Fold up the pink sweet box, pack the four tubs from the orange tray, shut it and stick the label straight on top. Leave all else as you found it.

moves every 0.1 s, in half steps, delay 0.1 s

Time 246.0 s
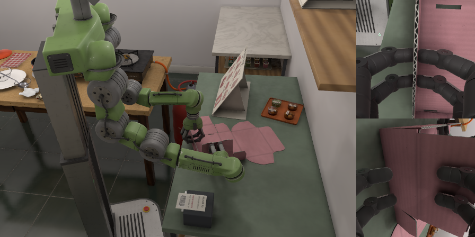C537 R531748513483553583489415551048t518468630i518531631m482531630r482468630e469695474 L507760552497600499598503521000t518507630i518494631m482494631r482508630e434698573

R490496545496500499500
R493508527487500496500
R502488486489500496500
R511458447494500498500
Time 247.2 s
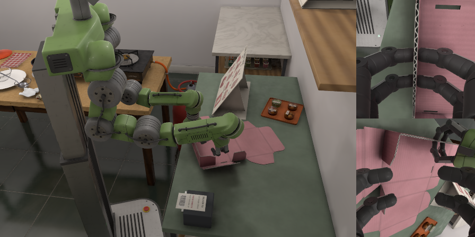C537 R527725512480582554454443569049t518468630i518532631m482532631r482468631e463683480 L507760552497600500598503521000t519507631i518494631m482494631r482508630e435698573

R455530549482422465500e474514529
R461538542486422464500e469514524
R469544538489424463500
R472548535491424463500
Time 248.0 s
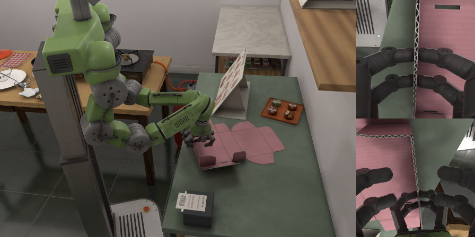C537 R513745528492599515402495482048t518468630i518532631m482532631r482468631e450699488 L507760552497600500598503521000t519508631i518494631m482494631r482508630e435698573

R500540500
R501514498
hold
hold
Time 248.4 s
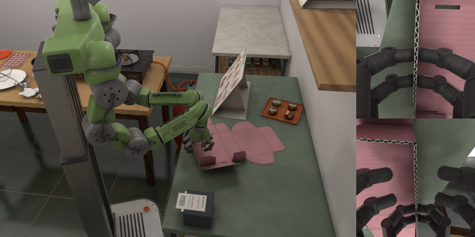C537 R512752528493599514402496479048t518468630i518532631m482532631r482468631e448703488 L507760552497600500598503521000t519507631i518494631m482494631r482508630e435698573

R500512500t500503500i500497499m500498499r500503500
R500528500t500505500i500495499m500495499r500505500
R498534499i500496500m500495500r500505500
R498532499t500505500i500495500m500495500r500505500
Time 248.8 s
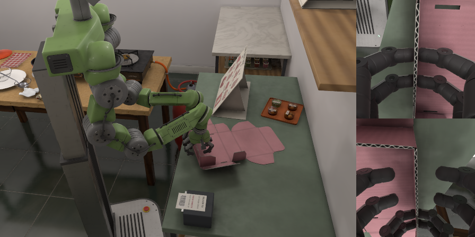C537 R512756528493599514402496480042t518471630i518529630m482529630r482471631e447705487 L507760552497600500598503521000t519507631i518494631m482494631r482508630e435698573

R498520499t500505500i500495500m500495500r500505500
Ri500495500m500495500r500505500
Ri500495500m500495500r500505500
Rt500502500i500495500m500495500r500505500
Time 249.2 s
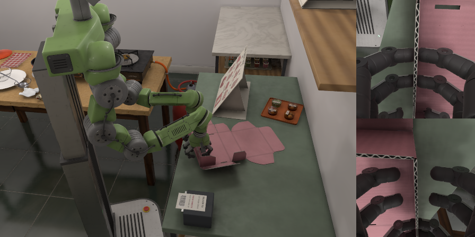C537 R512760528493599514402496480031t518476630i518524630m482523630r482477630e447706487 L507760552497600500598503521000t519507631i518494631m482494631r482508630e435698573

Rt500502500i500495500m500495500r500505500
R500500500t500503500i500495500m500495500r500505500
Rt500503500i500495500m500495500r500505500
Rt500504500i500495500m500495500r500505500
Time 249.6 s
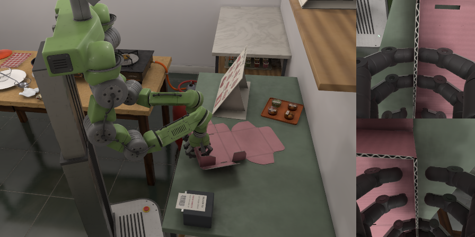C537 R512760528494599514402497480023t518479630i518518630m482518630r482482630e447706487 L507760552497600500598503521000t519507631i518494631m482494631r482508630e435698573

Rt500504500i500495500m500495500r500505500
Rt500504500i500495500m500495500r500505500
Rt500504500i500495500m500495500r500505500
Rt500504500i500495500m500495500r500505500
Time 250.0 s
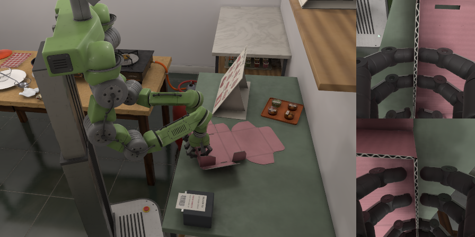C537 R512760528494599514402497480012t518484630i518512630m482512630r482488631e447706487 L507760552497600500598503521000t519507631i518494631m482494631r482508630e435698573

Rt500504500i500495500m500495500r500505500
Rt500504500i500495500m500495500r500505500
Rt500505500i500495500m500501500r500500499
Rt500505500i500501500m500501500r500500499
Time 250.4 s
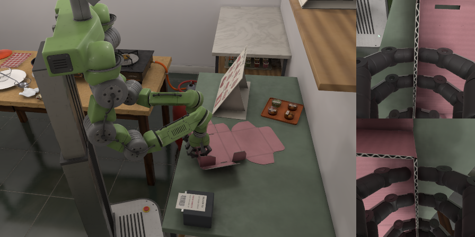C537 R512760528494599514402497480003t518489631i518508631m482508631r482492631e447706487 L507760552497600500598503521000t519507631i518494631m482494631r482508630e435698573

R500502500t500505500i500501499
R500506500t500502498i500494496m500495497r500505497
Rt500507494i500484490m500485491r500514491
Rt500512490i500476483m500478484r500521485
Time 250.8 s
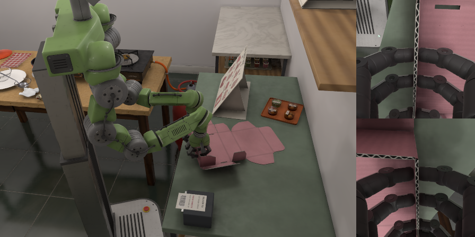C537 R512760528494599514402497479000t518492630i518507630m482508630r482492630e447706487 L507760552497600500598503521000t519507631i518494631m482494631r482508630e435698573

Rt500514490i500475482m500477483r500523483
Ri500476482
hold
R500502500 L497508501 B500499501
R501502503 L499508504 B499497502
R502502507 L499508508 B498495502
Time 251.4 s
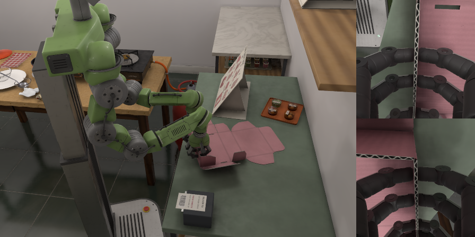C537 R512760528494599514402497479000t518493630i518507630m482507630r482492630e447706487 L507760552497600500598503521000t519508631i518494631m482494631r482508630e435698572

R501502509502502501500 L499508510499502502500 B497493503
R501502511 L501508511t499487491i501523483m501524482r501473474 B497491505
R503502511500502500500 L502508513500502500500 B496490506
R504502514500502500500 L501508515500502500500 B496489506
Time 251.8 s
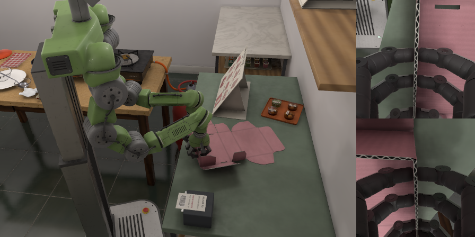C537 R512760528494599515402497479000t518493630i518507630m482507630r482492630e448706485 L507760552497600500598503521000t519508631i518494631m482494631r482508630e434698570

R503502516500502500500 L502508518 B495487506
R504502518500502500500 L504508518499504502500 B495486507
R504502518500504500500 L504508518 B495486508
R504502518 L504508518500502500500 B495486507
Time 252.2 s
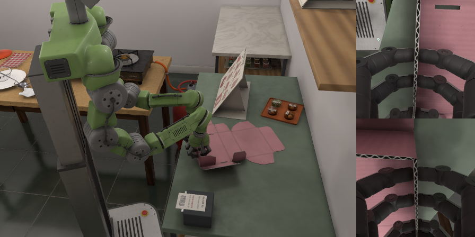C537 R512760528494599514402497479000t518493630i518507630m482507630r482492630e449706482 L507760552497600500598503521000t518507631i518494631m482494631r482508630e433698566

R504502518500502500500 L503508520500504500500 B494485507
R504502518500502500500 L504508518 B494485507
R504502517500504500500 L504508517499502502500 B495486507
R503502514 L503508516499504502500 B495487507
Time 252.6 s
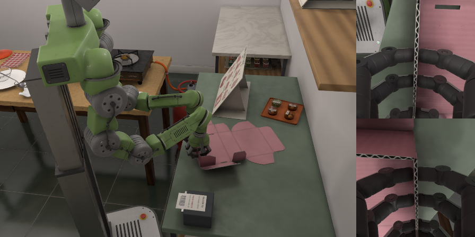C537 R512760528494599514402497479000t518493630i518507630m482507630r482492630e451705478 L507760552497600500598503521000t518508631i518494631m482494631r482508630e432698560

R504502512502502501500 L503508514 B495488506
R502502511 L502508511500502500500 B496489505
R501502509500502500500 L500508511 B497491505
R501502507 L500508506 B497493504
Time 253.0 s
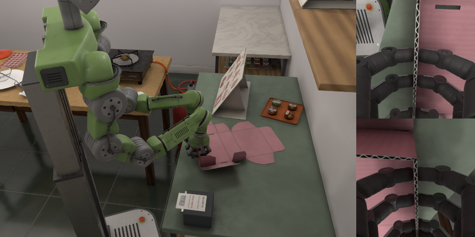C537 R512760528494599515402497479000t518493630i518507630m482507630r482492630e453705475 L507760552497600500598503521000t518508631i518494631m482494631r482508630e432698556

R500502504 L498508506499502502500 B498495503
R499502502 L497508503 B499497502
hold
hold
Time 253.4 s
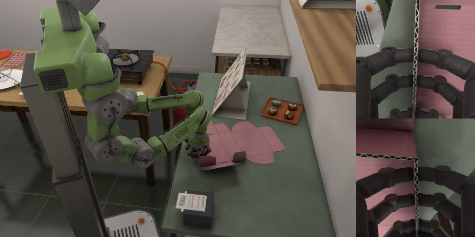C537 R512760528494599515402497479000t518493630i518507630m482507630r482492630e454705474 L507760552497600499598503521000t518507631i518494631m482494631r482508630e432698554

hold
R494496482500496500500 L492496482500496500500
R490492466500492500500i500476483r500524482 L485492463500494500500
R489492459500492500500 L482492456500492500500
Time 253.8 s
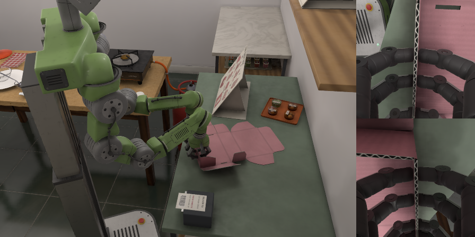C537 R512760526494599514403498477000t518493630i518506630m482506630r482492630e453705473 L506759550497600500597503523000t518508631i518494631m482494631r482508630e432698554

R487496458500492500500 L480496455500492500500
R487502458500492500500 L479502457500492500500
R489506463500492500500 L482506460500492500500
R494504478 L490504476
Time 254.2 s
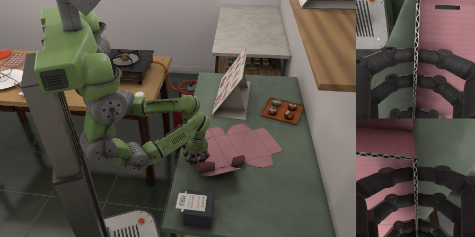C537 R509760516494599514404498471000t518493630i518506631m482507630r482492630e448706468 L502759540497600500596502529000t518507631i518494631m482494631r482508630e428698552

R496502494 L497502492
hold
hold
hold
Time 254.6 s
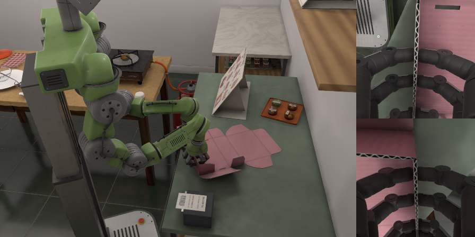C537 R509760515493599514405498470000t518493630i518506631m482507630r482492630e447706467 L502760538497600500595503530000t518507631i518494631m482494631r482508630e427698551

L498496499t500490493i501518488m501519487r501478482
L498492499t500497498i500507497m500507497r500491495
Lt500501500i500500501m500500501r500499500
Lt500501500i500499500m500499500r500501500
Rr500524480 Lt500502499i500498499m500498499r500502499
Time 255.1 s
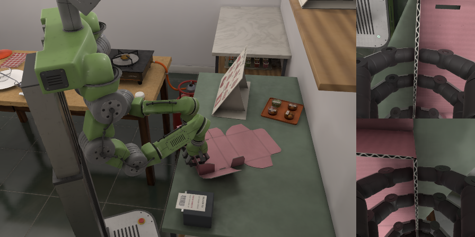C537 R509760515493599514405498470000t518493630i518506631m482507630r482492630e447706467 L502759538497600500595503530000t518509631i518493632m482493632r482508631e427698551

Lt500502499i500498499m500498499r500502499
Lt500506500i500493499m500493499r500505499
Lt500510500i500487499m500488499r500510500
Lt500514500i500484499m500485499r500515500
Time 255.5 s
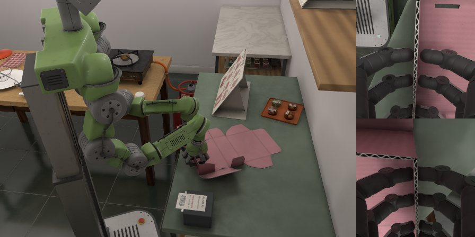C537 R509760515493599514405498470000t518493630i518506631m482507630r482492630e447706467 L502759538497600500595503530009t518513631i518489631m482488631r482512630e427697551

L497492501t500516500i500483500m500483500r500518501
L497458503t500512500i500487500m500486500r500514500
L494426510497494501500r500508500
L492436540490468504500m500496500
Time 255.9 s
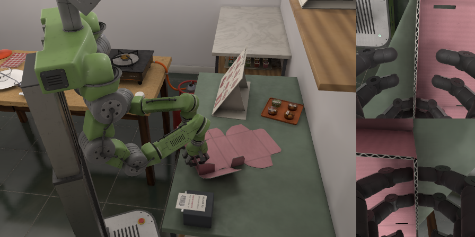C537 R509760515493599514405498470000t518493630i518506631m482507630r482492630e447706467 L501753539497600499595503531044t518531631i518470631m482470631r482530631e427696551

L493466570481442509500
L493484586476426512500
L492488588476422512500
L488498588477422514500
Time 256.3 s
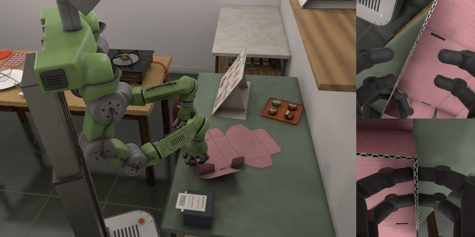C537 R509760515493599514405498470000t518493630i518506631m482507630r482492630e447706467 L500745553495598483572515567048t518532631i518468631m482468631r482532631e427691556

L482508586477424519500
L476516585477424523500
L472524584478426528500
L471528585480426528500
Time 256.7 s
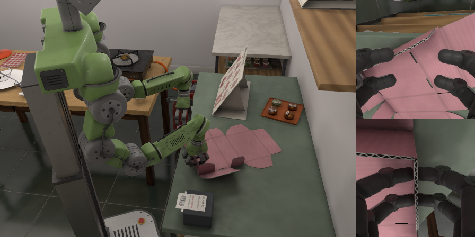C537 R509760515493599514405498470000t518493630i518506631m482507630r482492630e447706467 L496748572496593462520538591048t518532631i518468631m482468631r482532631e427687563

L467528579480430527500
L454534554481446520500
L441542523485466511500
R499500497 L437542485490484504500
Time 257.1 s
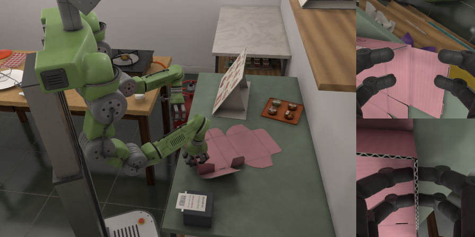C537 R509760515493599514405498470000t518493630i518506631m482507630r482492630e447706467 L488755586502585447471551581048t518532631i518468631m482468631r482532631e428686571

L447532461496496500500
L468518467
L490504487500500500500
hold
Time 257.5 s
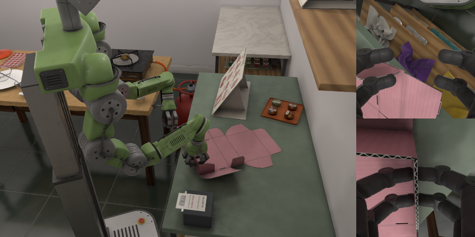C537 R509760515493599514405498470000t518493630i518506631m482507630r482492630e447706467 L478761580504583444467554578048t518532631i518468631m482468631r482532631e420689567

hold
hold
hold
L497498497
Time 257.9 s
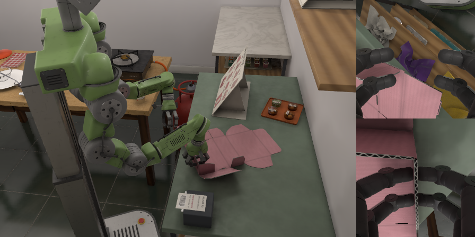C537 R509760515493599514405498470000t518493630i518506631m482507630r482492630e447706467 L479761580503583444467554578048t518532631i518468631m482468631r482532631e420689567

L495498496
hold
hold
hold
L506502474
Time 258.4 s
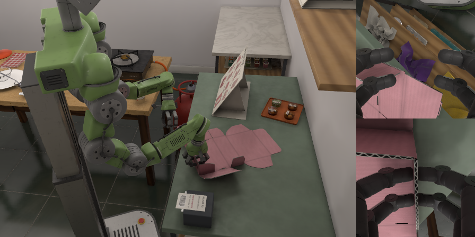C537 R509760515493599514405498470000t518493630i518506631m482507630r482492630e447706467 L478761580503583444467554578048t518532631i518468631m482468631r482532631e420689566

L514506450
L522506446
L528504458
L540502482
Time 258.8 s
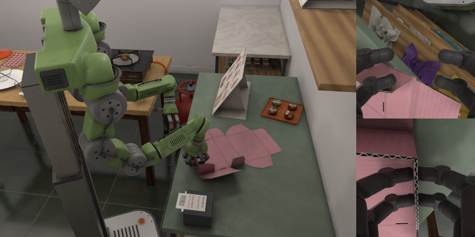C537 R509760515493599514405498470000t518493630i518506631m482507630r482492630e447706467 L481762572503583444467554578048t518532631i518468631m482468631r482532631e419690564

Ri500477483r500524479 L553500502
L559498503
L558498489
L553498472503500499500
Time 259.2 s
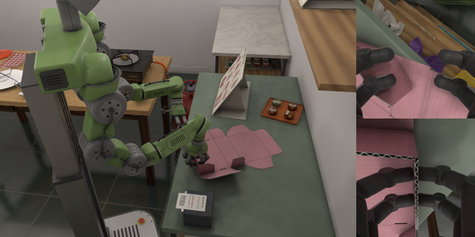C537 R509760515493599514404498471000t518493630i518506631m482506630r482492630e447706467 L492762570503583444467554578048t518532631i518468631m482468631r482532631e427690567

L543498459504500500500
L534498449506500500500
L526500443
L518502445504500500500i500498501
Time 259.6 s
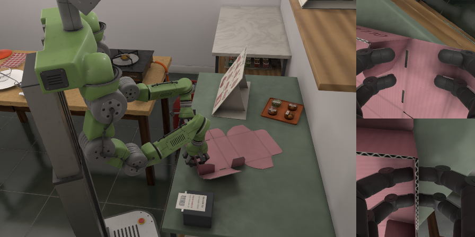C537 R509760515493599514404498471000t518493630i518506631m482507630r482492630e447706467 L503762563502584446467552579046t518532631i518470630m482468631r482532631e433690566

R497500501502498501500 L510500461504500500500i500498501
L497498512500498500500
L489496565496498498500i500498500
L502492590494500493500
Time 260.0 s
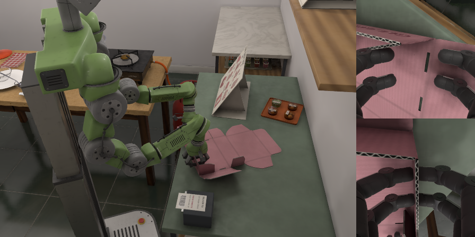C537 R509760515493599514405498470000t518493630i518506631m482507630r482492630e447706467 L505762557502585447467550580048t518532631i518468631m482468631r482532631e433690564

L526488589496500488500
R500500500 L561486577501500483500i500501500
L591488563505498478500i500501500
L602496553505498483500
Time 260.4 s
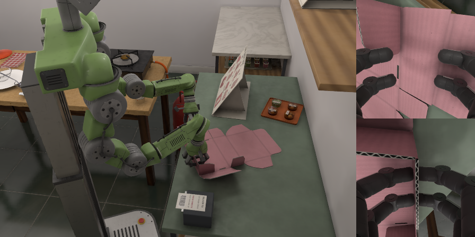C537 R509760515493599514405498470000t518493630i518506631m482507630r482492630e447706467 L511760575509583444471556578049t518532631i518467631m482468631r482532631e440689574

L598508540504500491500
L584516528504500495500
L564520518
Re504498502 L534514507e536494513
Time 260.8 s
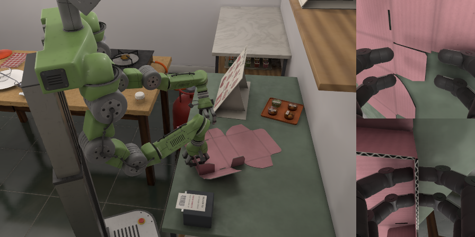C537 R509760515493599514405498470000t518493630i518506631m482507630r482492630e447706467 L532762585515582445476557579048t518532631i518468631m482468631r482532631e459683584

hold
hold
hold
hold
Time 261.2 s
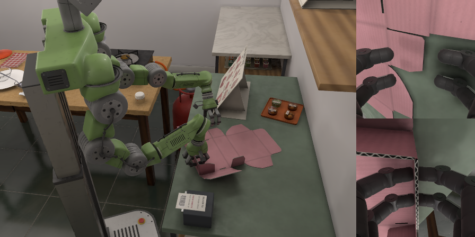C537 R509760515493599514405498470000t518493630i518506631m482507630r482492630e447706467 L536764586516583446476556579048t518532631i518468631m482468631r482532631e463683585

L501498498
R499498497504500502500
R500496496507500503500
R500494494511500505500
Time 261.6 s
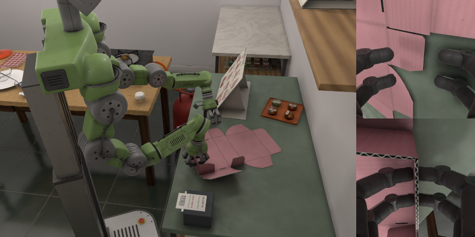C537 R509760515493599515405498470000t518493630i518506631m482507630r482492630e447706467 L537764586516583447476556579048t518532631i518468631m482468631r482532631e463683585

R501494492516500504500
R501494492516500504500
R501494492513500505500t500513490i500477484r500525478
R500496494511500505500 L501498487
